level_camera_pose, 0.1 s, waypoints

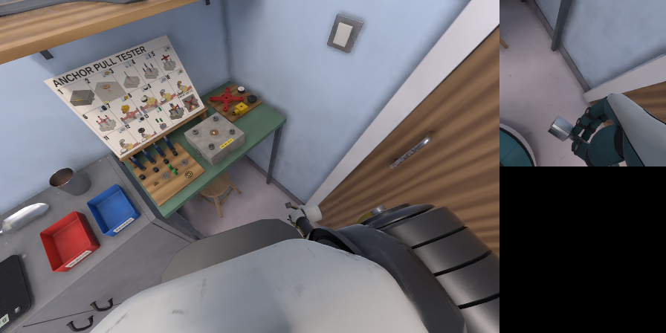R 257 982 248, -17 92 -35, 34 39 85, 5, tips 15 35 124, 24 56 125, 5 55 125, -10 43 56, -22 42 51. Base. Camera 1505, 0 86 52, 100 0 0
R564746312483592465534539585005t500500500i500500500m500500500r500500500l500500500 B500500500

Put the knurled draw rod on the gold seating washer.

R564745312483592465534539585000t501527489i497486494m500485491r500499500l501499501 B495521575
